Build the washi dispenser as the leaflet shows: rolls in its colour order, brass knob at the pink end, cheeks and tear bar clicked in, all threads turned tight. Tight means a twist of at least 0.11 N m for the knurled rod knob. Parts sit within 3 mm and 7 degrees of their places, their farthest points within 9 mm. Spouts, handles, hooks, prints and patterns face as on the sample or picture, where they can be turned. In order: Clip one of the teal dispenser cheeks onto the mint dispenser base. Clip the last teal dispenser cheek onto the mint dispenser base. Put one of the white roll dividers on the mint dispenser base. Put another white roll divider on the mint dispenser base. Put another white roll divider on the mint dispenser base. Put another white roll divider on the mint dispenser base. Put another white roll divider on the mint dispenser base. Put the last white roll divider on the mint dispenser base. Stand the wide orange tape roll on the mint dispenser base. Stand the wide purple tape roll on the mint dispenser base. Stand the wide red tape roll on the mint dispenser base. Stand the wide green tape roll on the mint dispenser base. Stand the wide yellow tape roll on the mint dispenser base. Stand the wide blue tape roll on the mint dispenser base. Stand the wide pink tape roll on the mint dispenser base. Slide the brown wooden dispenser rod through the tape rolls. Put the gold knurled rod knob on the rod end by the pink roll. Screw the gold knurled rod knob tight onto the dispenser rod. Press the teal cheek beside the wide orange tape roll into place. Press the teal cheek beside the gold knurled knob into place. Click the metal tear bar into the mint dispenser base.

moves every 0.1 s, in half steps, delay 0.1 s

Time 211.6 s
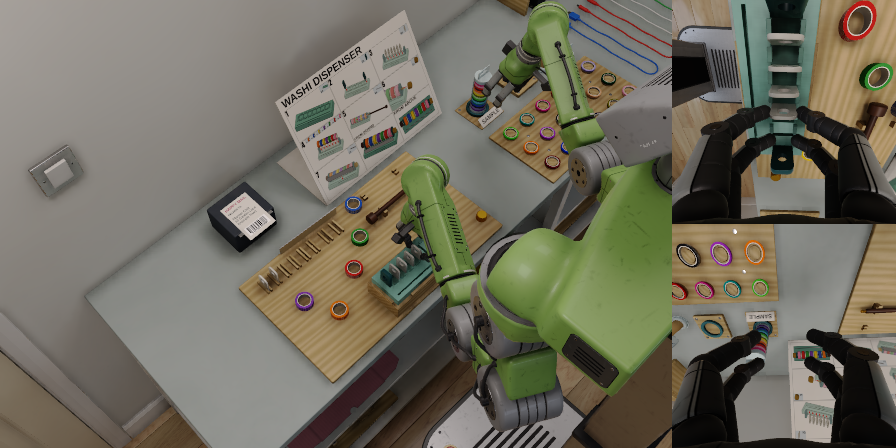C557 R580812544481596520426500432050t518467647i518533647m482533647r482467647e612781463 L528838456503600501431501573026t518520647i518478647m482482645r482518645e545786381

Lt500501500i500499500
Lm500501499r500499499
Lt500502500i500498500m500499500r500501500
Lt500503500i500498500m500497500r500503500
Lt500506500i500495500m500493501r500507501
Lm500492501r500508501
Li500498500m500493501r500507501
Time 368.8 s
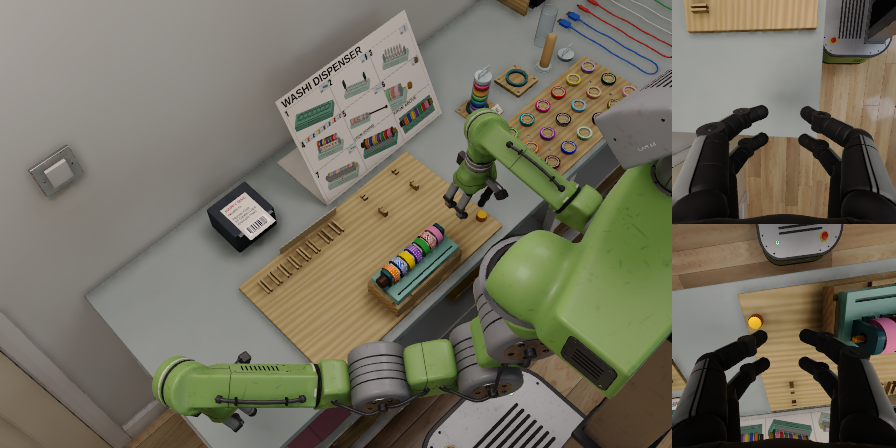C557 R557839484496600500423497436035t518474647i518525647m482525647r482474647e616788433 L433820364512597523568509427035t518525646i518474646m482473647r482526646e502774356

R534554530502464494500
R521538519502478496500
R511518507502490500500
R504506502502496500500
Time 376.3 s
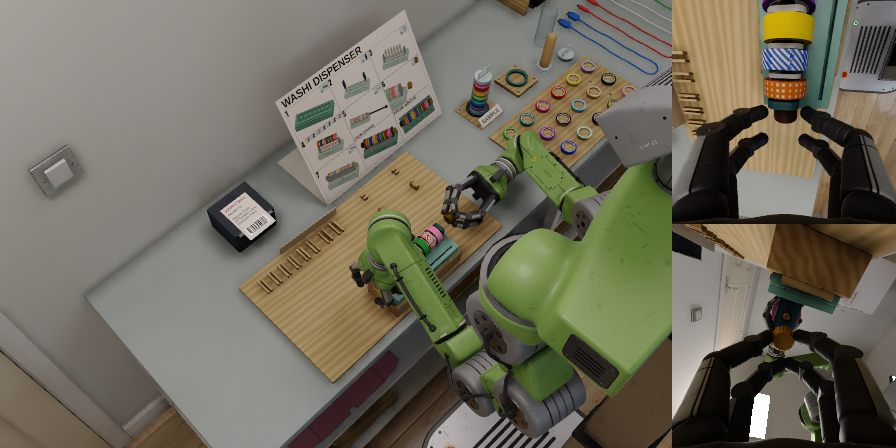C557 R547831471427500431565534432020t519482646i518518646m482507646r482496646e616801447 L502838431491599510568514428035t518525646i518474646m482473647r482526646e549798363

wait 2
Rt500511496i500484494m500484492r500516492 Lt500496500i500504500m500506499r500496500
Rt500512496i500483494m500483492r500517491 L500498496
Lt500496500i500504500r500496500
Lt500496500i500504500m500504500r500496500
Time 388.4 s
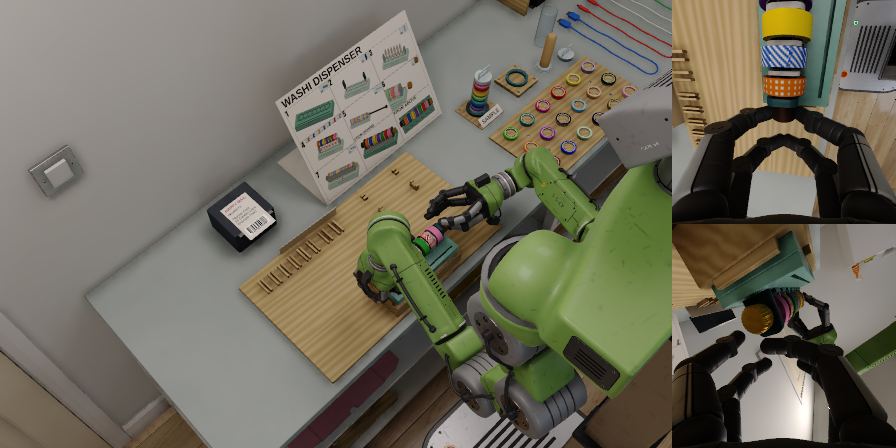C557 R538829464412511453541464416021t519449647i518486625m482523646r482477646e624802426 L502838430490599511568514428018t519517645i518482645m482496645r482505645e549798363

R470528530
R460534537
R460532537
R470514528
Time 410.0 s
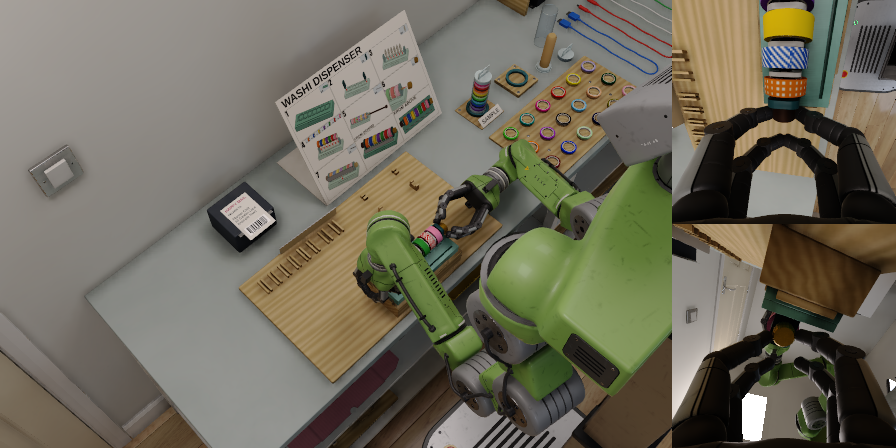C557 R543835467428500431564536433023t518481647i518520647m482519647r482481646e615803446 L502838430491599510568514428018t519517645i518482645m482496645r482505645e549799363

R500500500t501500500m500495500r500505500
Rm500495500r500505500
Rm500495500r500505500
Rm500495500r500505500
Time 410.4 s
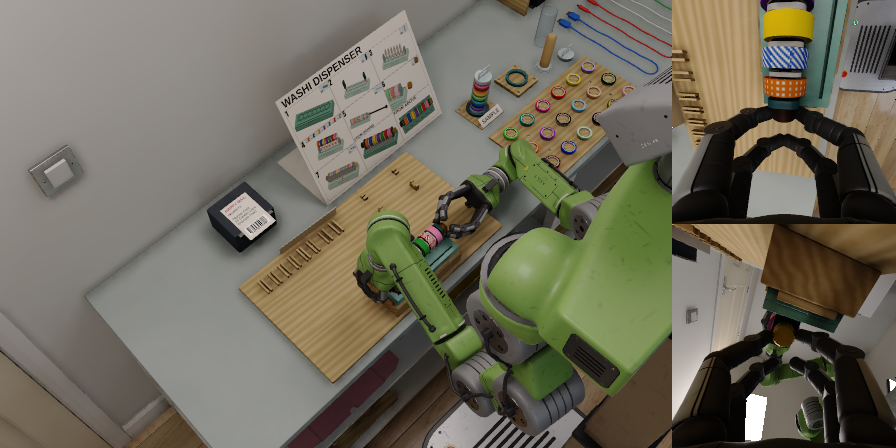C557 R543835467428500431564536433024t519481647i518520647m482513647r482487647e615803446 L502838430491599510568514428018t519517645i518482645m482496645r482505645e549799363

Rt499500500m500495500r500505500
Rm500495500r500505500
Rm500494500r500505500
Rt500505498i500494498m500495498r500505498
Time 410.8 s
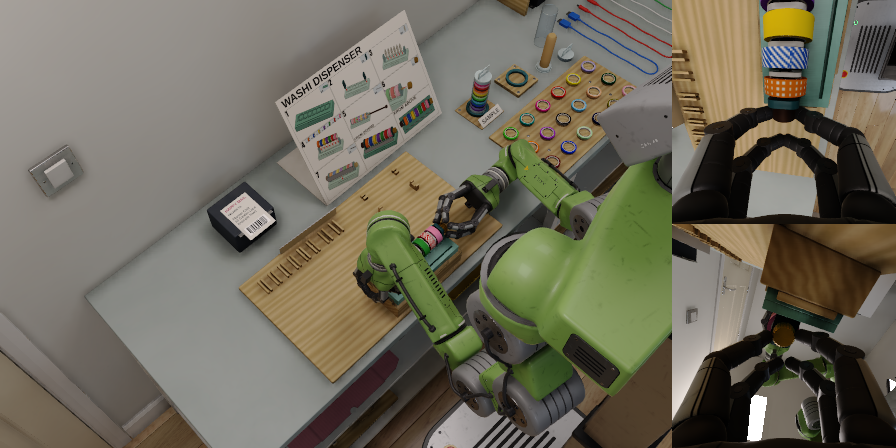C557 R543835467428500431564536433024t518480647i518520647m482507647r482492647e615803446 L502838430491599510568514428018t519517645i518482645m482496645r482505645e549799363

Rt500512495i500484494m500486492r500514492
Rt500513495i500482493m500485491r500515491
Ri500483494
Rt500513495i500482493m500484491r500516492
Rt500514495i500480492m500483491r500517491
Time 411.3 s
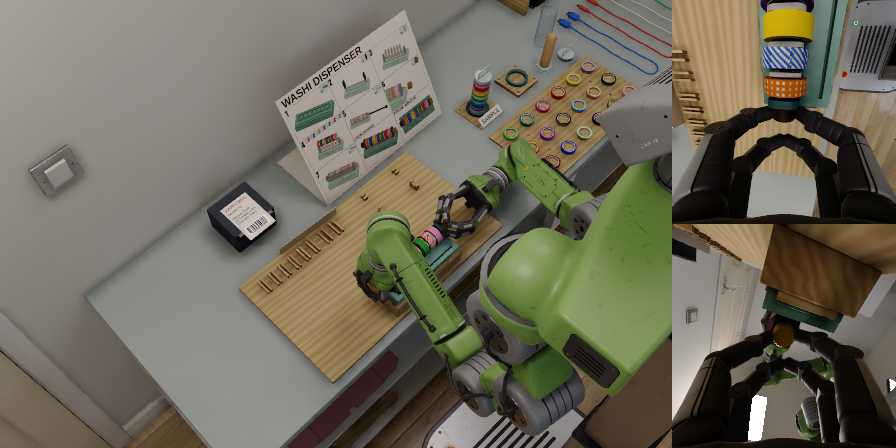C557 R543835467428500431564536432019t518483646i518518646m482505645r482494645e615803446 L502838430491599511568514428018t519517645i518482645m482496645r482505645e549799363

Rt500515494i500479491m500481490r500519490
Rt500517493i500476489m500479487r500521488
Rt500519492i500473488m500476486r500524486
Rt500520491i500472486m500475484r500525485
Rm500475485
R502500498
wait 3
R500498498496500496500
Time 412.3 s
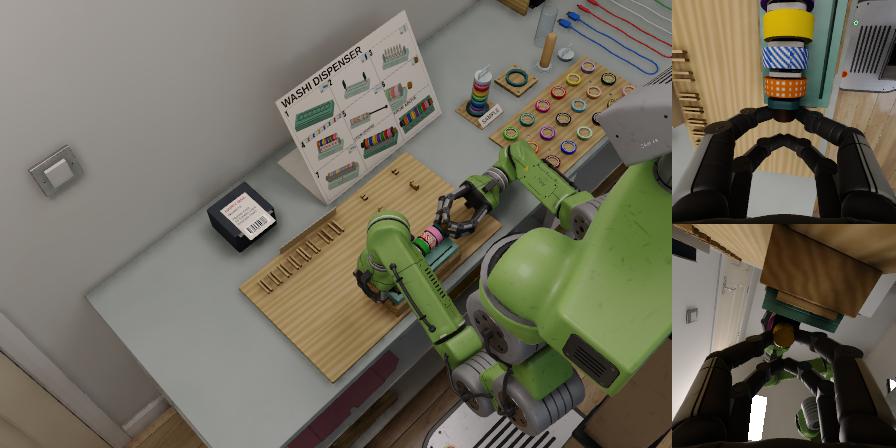C557 R543835467428500431564536432018t518483646i518517646m482505645r482495645e615803446 L502838430491599511568514428018t519517645i518482645m482496645r482505645e549799363

R500498500489500491500
R498498502483500483500
R498498502476500478500
R498498502472500474500
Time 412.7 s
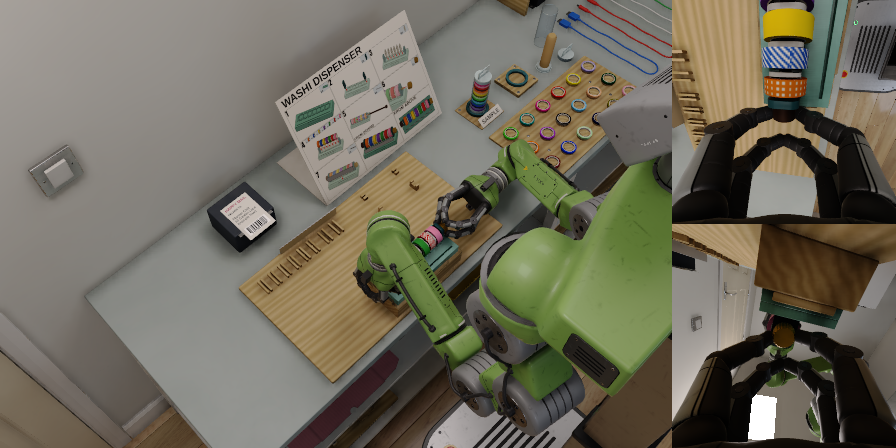C557 R542835467428500431567524430018t518483646i518517646m482505645r482495645e615803446 L502838430491599510568514428018t519517645i518482645m482496645r482505645e549799363

R496498504472500472500
R496498504474500472500
R496500504474500474500
R498500502472500474500
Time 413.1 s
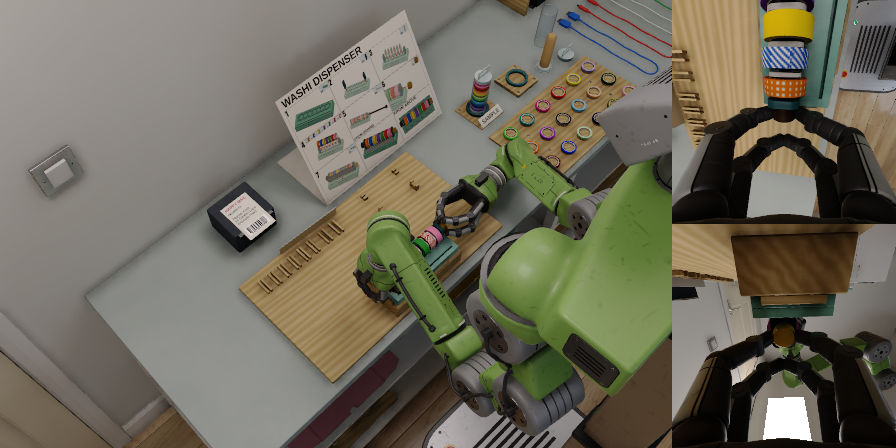C557 R541835468428500431569497428018t518483646i518517646m482505645r482495645e614802447 L502838430491599510568514428018t519517645i518482645m482496645r482505645e549799363

R498500502472500474500
R498500504472500474500
R496500504472500474500
R496500502474500474500
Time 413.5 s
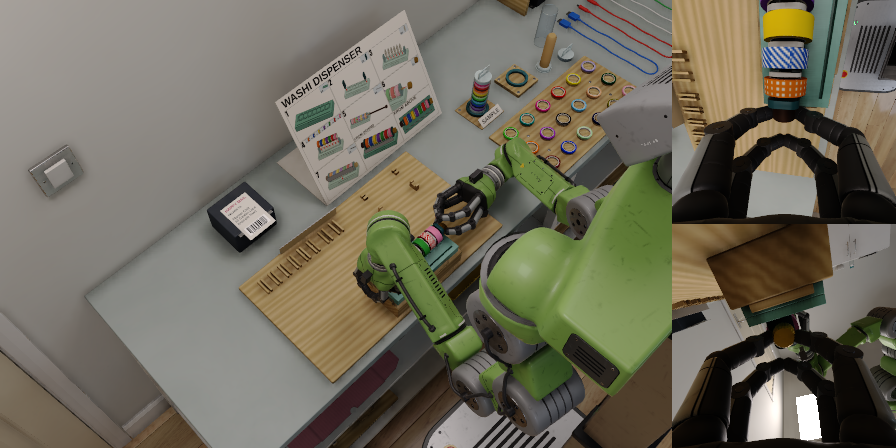C557 R540835469427499431566469431018t518483646i518517646m482505645r482495645e614801449 L502838430491599510568514428018t519517645i518482645m482496645r482505645e549799363

R498500502478500477500
R500500500487500485500
Re497492508
hold
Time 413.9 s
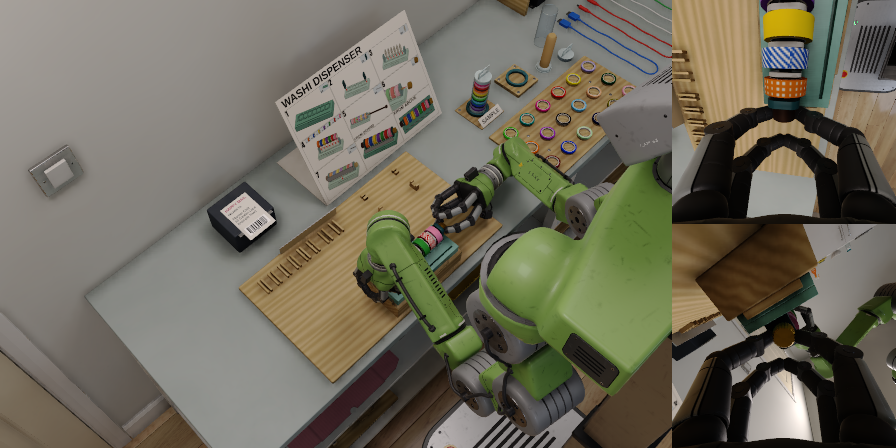C557 R540836470427500431560452436018t518483646i518517646m482505645r482495645e613801450 L502838430491599510568514428018t519517645i518482645m482496645r482505645e549799363

R502498500500500500500
hold
hold
R500500500494500494500
R500500500489500491500
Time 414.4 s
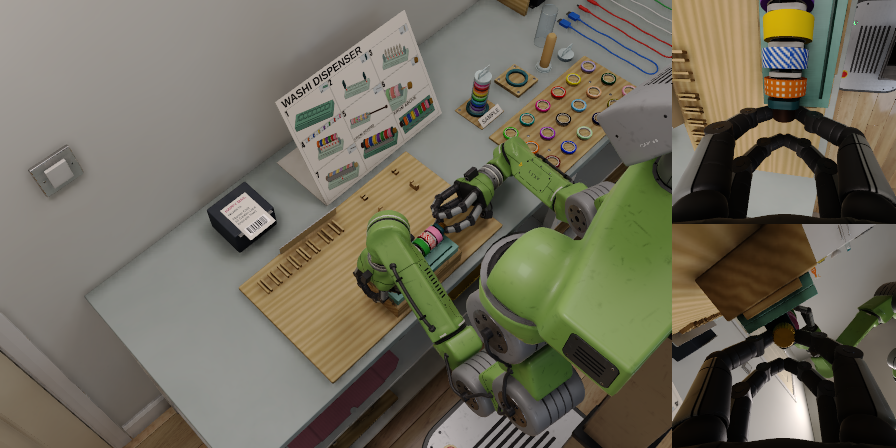C557 R540835470427500431560451437018t518483646i518517646m482505645r482495645e613800450 L502838430491599510568514428018t519517645i518482645m482496645r482505645e549799363

R500500500487500489500
R500500500489500489500
R500500500491500491500
hold
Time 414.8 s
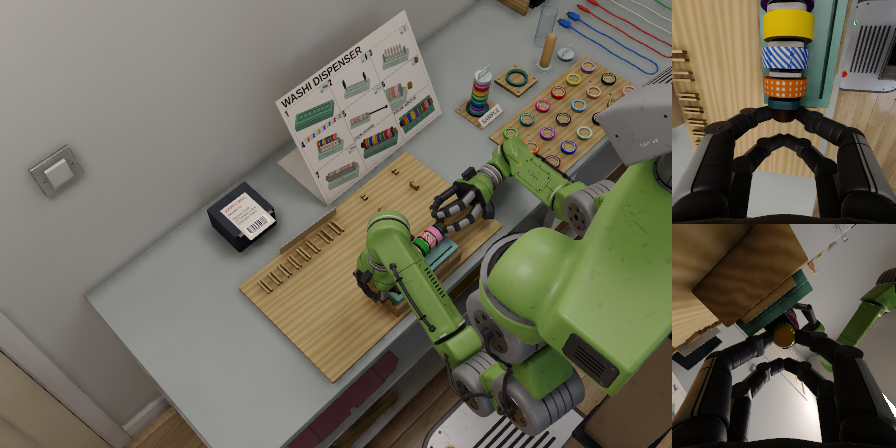C557 R539836470427500431556442441018t518483646i518517646m482505645r482495645e612800451 L502838430491599510568514428018t519517645i518482645m482496645r482505645e549799363

R502498498500500500500
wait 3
Rt500510496i500485495m500487493r500513493
Rt499500500i500499500m500499500r500501500
Rt500499500i500501500m500501500r500499500
Rt500499500i500501500m500501500r500499500
Rt501499499i500501499m500501499r500498499
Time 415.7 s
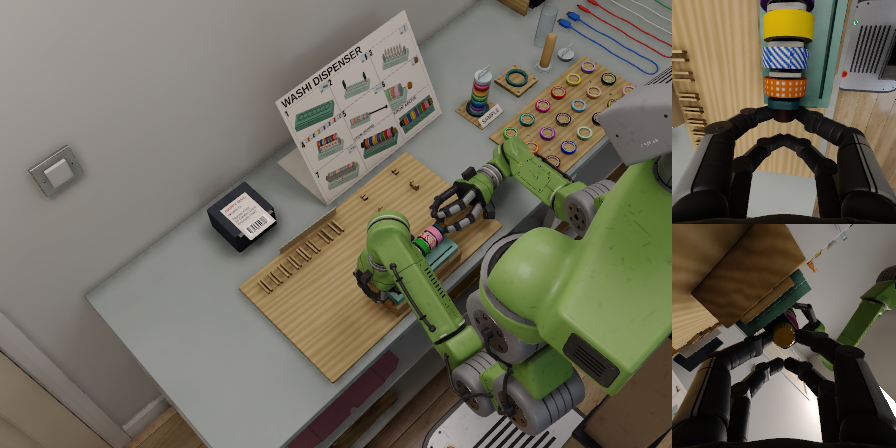C557 R539836470427500431555441442023t517481647i518520646m482507646r482492646e613800451 L502838430491599510568514428018t519517645i518482645m482496645r482505645e549799363

Rt500498500i500502500m500502500r500498500
Rt500493500i500507500m500511500r500489500
Rt500494500m500514501r500487501
Rt501497500i500503500m500512501r500489501
Rt501500501i500499501m500507501r500493501
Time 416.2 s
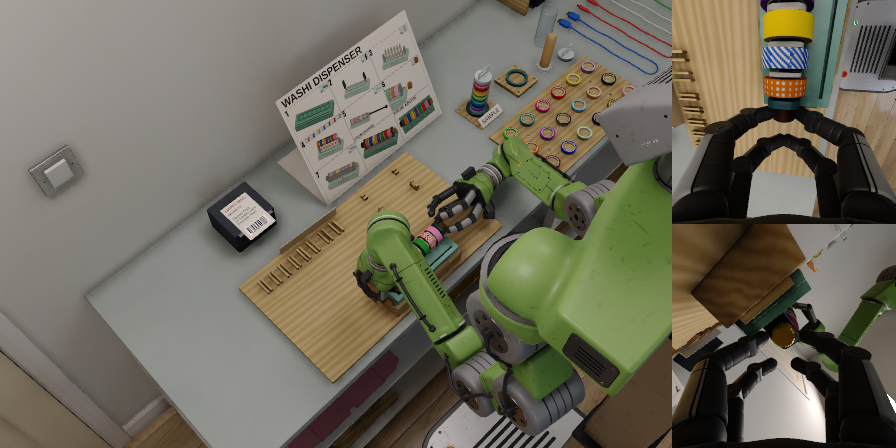C557 R539836470427500431555441442034t518475646i518525646m482518646r482482646e613800451 L502838430491599510568514428018t519517645i518482645m482496645r482505645e549799363

Ri500497500
Ri500498500m500502500
R502498502
R504494506502502500500
R505486508508506501500t500499500
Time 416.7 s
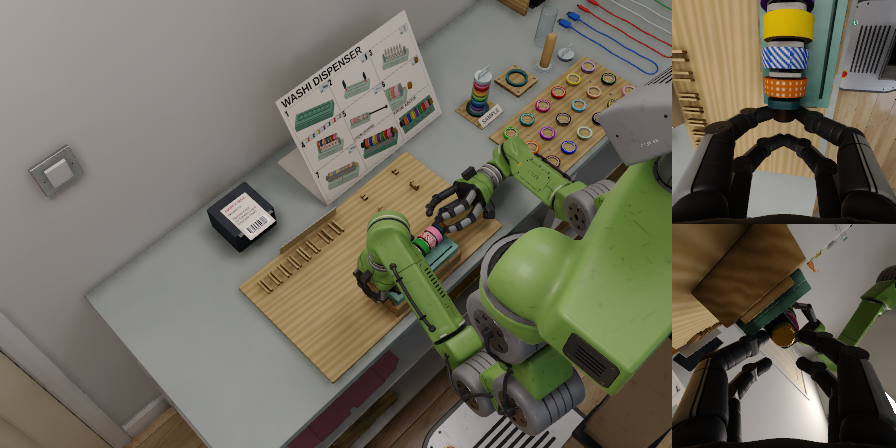C557 R540836470427500431555441442031t518476647i518523646m482523647r482477647e612800451 L502838430491599510568514428018t519517645i518482645m482496645r482505645e549799363

R502478506516512503500t500501499
R504472500524520506500
R507468491529526508500t500501500
R513470487529526508500
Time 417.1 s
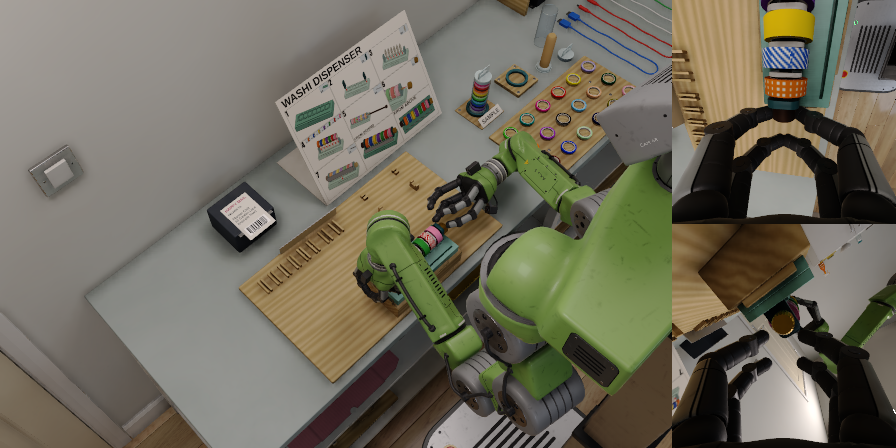C557 R540832472422505438551448431031t519477646i518523646m482523647r482477647e616800444 L502838431491599510568514428018t519517645i518482645m482496645r482505645e549799363

R515478485523522508500
R511488487515514507500
hold
hold
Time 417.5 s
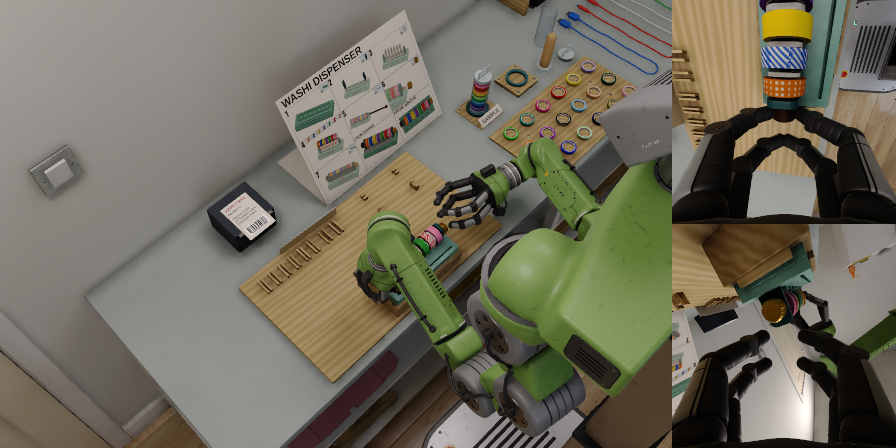C557 R542828470413511452541464417031t519477647i518523646m482523647r482477647e622801430 L502838430491599511568514428018t519517645i518482645m482496645r482505645e549799363

hold
hold
Rt500497500
Rt500477500i500487499 Li501544471
